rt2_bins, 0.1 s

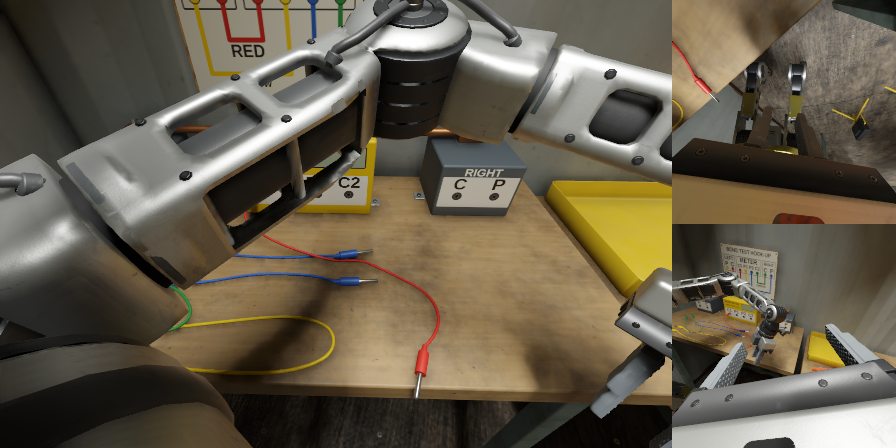R 263 -316 366, 62 78 -13, 76 -54 36, 110. L 334 -86 98, -33 7 -94, -21 -98 0, 32. Base. Head 39 41. Camera 106 53 396, 59 48 -65, 63 -78 0

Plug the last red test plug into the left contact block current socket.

0 128 128 128 128 128 128 0 128 128 128 128 128 128 180 128 128 129 128 128
